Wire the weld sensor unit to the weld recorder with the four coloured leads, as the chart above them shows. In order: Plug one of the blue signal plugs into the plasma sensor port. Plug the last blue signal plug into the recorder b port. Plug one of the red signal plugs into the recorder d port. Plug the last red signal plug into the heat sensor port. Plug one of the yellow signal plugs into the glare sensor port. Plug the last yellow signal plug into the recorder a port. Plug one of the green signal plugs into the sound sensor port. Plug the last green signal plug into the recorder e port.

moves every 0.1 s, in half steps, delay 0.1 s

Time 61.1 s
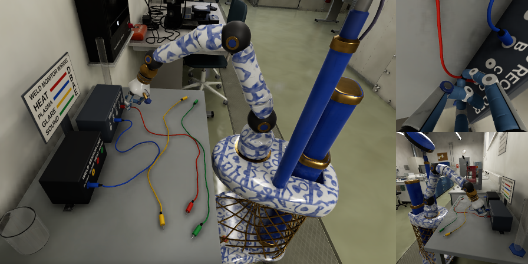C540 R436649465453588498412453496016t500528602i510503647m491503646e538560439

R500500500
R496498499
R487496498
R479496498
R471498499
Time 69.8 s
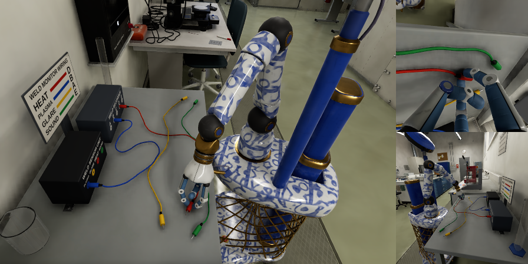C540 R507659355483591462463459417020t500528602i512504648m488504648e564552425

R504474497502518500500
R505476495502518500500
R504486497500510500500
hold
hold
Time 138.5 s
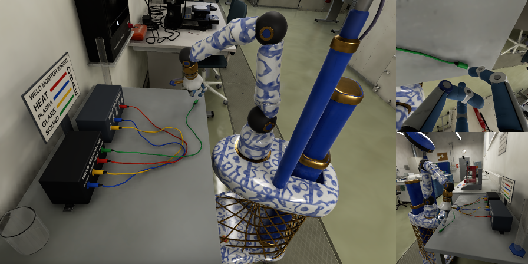C540 R507649495515592537535460585033t500528602i520511647m481511646e563551437

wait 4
R504500497
hold
R504498497
hold
R504500497
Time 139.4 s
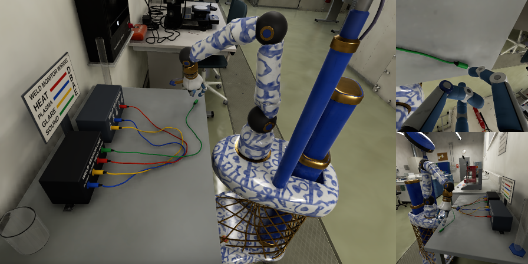C540 R507648495515592537534460585033t500528602i520511647m481511646e563551437

hold
R504506499
R504516501
R505528503502502500500
R505538503
R505540503
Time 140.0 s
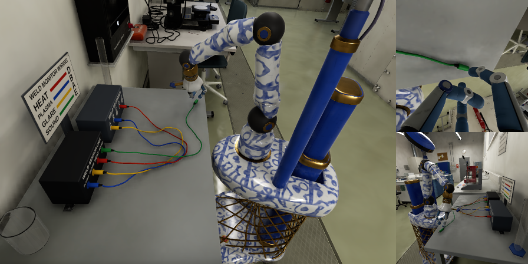C540 R507652496516591538535459585033t500528602i520511647m481511646e560552436

R506534501
R504522499
R504512497
R504506497
hold
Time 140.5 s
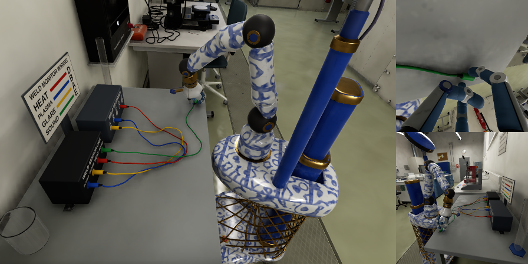C540 R507660496516591538535459584033t500528602i520511647m481511646e554553435

hold
Ri493496501m507496501
hold
Ri492495500m508496500
Ri490494497m510494497
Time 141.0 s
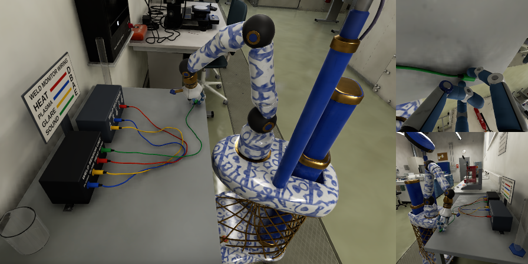C540 R507660496516591538535459584026t500528602i515509648m485508647e554553435

Ri489493496m511494496
Rm511494496
Rm511496496
hold
Ri490496496
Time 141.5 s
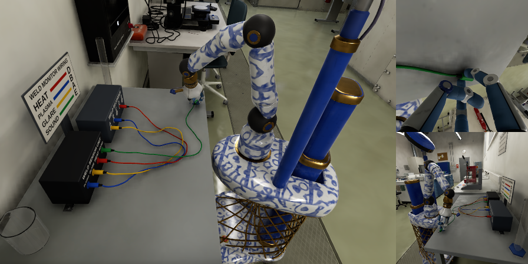C540 R507660496516591538535459584021t500528602i513506648m488505648e554553435

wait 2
R504490497498492500500
R504480497498484500500
R506474499500482500500
R506474497500484500500
R504484497500490500500
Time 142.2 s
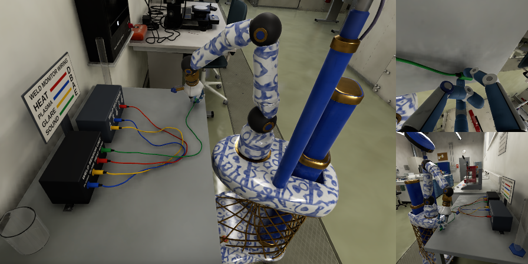C540 R507655496511592539525460588020t500528602i513504648m489503647e562551437

R504494499
hold
hold
R501498496500498500500
R497492493500492500500
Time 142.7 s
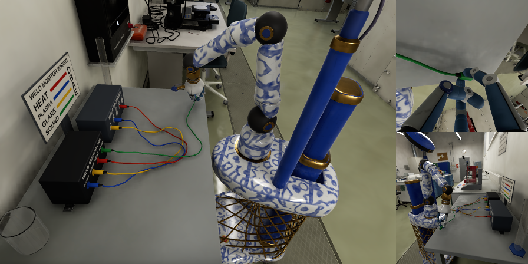C540 R508654496510592539523460589020t500528603i513504648m489503647e563551437

R485480486500482500500
R476470480500474500500
R471462477500468500500
R469460475500464500500
R467462476500464500500
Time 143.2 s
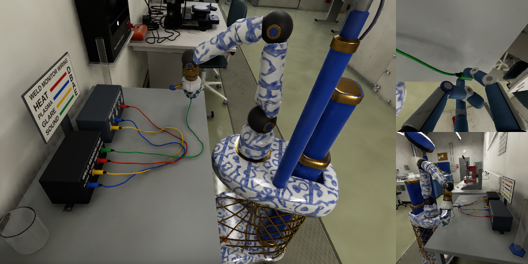C540 R502648493503591540505460591020t500528602i513504648m489503647e569551438

R463466476500464500500
R461476477500462500500
R459488477500462502500
R455496476500464502500
R453500476500464500500
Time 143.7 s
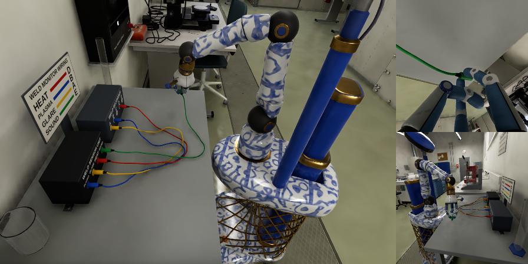C540 R489640486487591539470459586020t500528603i513504648m489503647e571550438

R453502478500462500500
R454502480500462500500
R452500483500464502500
R452500481500464502500
R452500481500462500500
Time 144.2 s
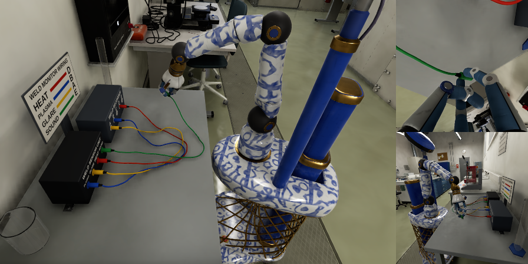C540 R475640481476591533444459572020t500528602i513504648m489503647e565551436

R450502483500462500500
R448500485498464502500
R448500485498464502500
R446500486500462500500
R447502488500462500500
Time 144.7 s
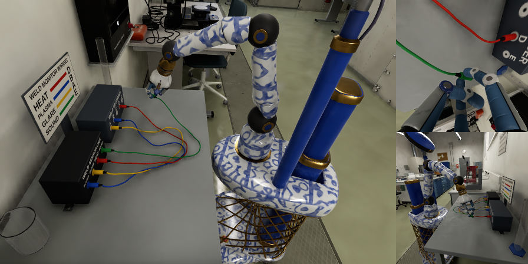C540 R460640476465591522423459548020t500528602i513504648m489503647e555553435

R451508491500462502500
R457514496500462502500
R461520499498462502500
R464526503498464500500
R468526504500466500500e441530521
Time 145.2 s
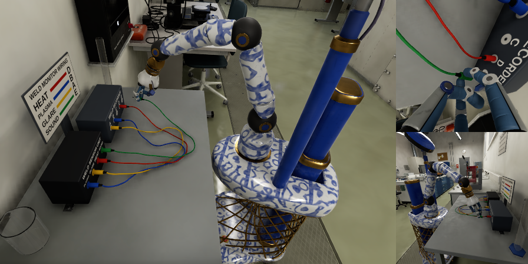C540 R445643474460591509411459518020t500528602i513504648m489503647e544557438

R472522503500468502500
R482514501500478502500
R492508501500490502500
hold
hold
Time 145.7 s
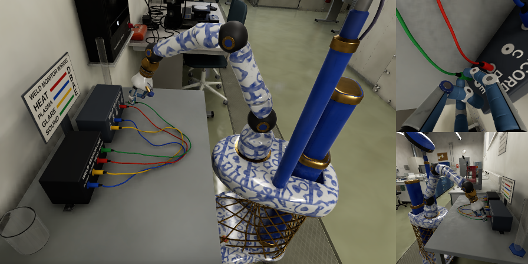C540 R438648475459591499409459496020t500528602i513504648m489503647e536561442

hold
hold
hold
R499498504500496500500
R494496511498494500500
R490496514498494500500
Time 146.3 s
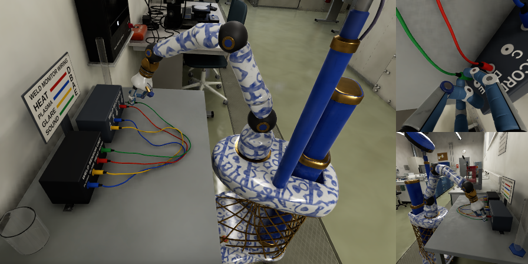C540 R438648475459591498409458495020t500528602i513504648m489503647e535562443

R488496512498494500500
R487498507
R488500500
R485500497
R479500498
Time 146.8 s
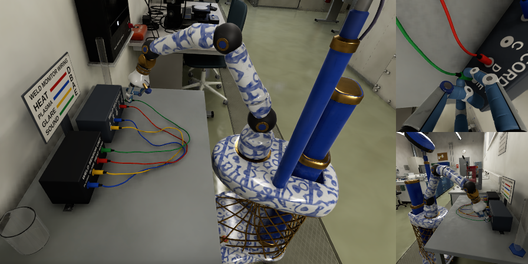C540 R434647477459591496409458492020t500528603i513504648m489503647e532564445

R482500499
R486502499
R492502500
hold
hold
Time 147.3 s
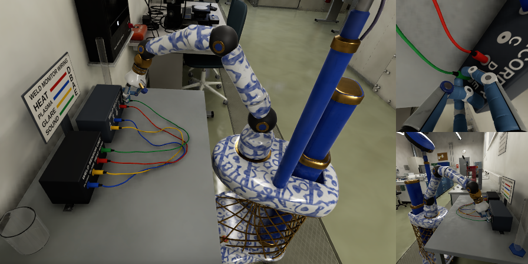C540 R430647477459591496409459492019t500528602i514499647m490498646e529566446

hold
Ri507504500m493504500
hold
Ri507504500m493504500
Rt500500497i507506499m494505499
Ri503507500m494509501
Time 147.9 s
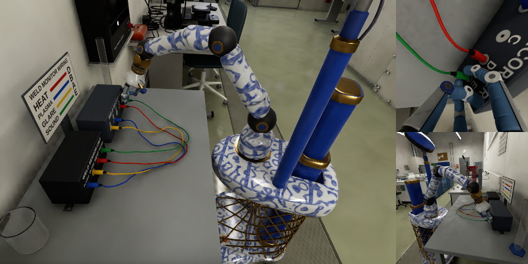C540 R429647477459591496409458492027t500528602i520502647m483501645e529566446

Ri501507500m496508501
Ri499505501m498507502
Ri498503500
Rt500500501
Rt500500502i499501500m501501500
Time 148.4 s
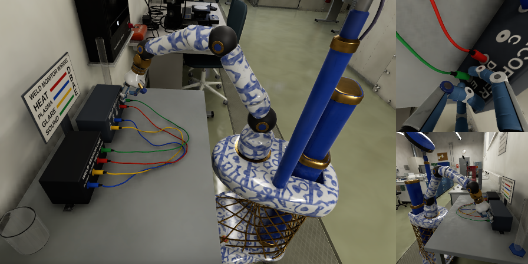C540 R430647477458591496409458492034t500528601i520511647m480511647e529566446

Rt500500502
Rt500500502
hold
R514504497501502504500
R526506499501504506500
R533506500500506508500
R530508498499506506500
R520504498
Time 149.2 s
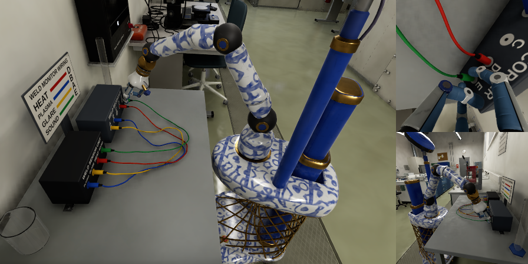C540 R434648477454589497411454496034t500528602i520511647m480511647e535562445

R508500499500500502500
hold
hold
Ri492496500m508495500
Ri491495499
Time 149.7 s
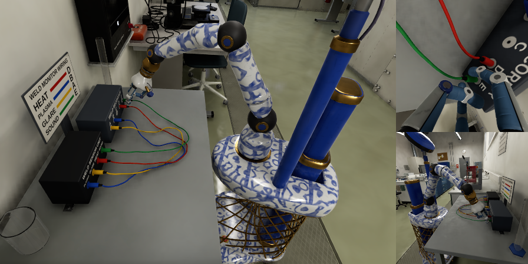C540 R436648477453588498412453496033t500528602i520511647m480511647e535561445

Ri491495499m509495499
Ri489494497m511494497
Ri489494497m511494496
Ri489495496m512494495
Ri487495494m513495494
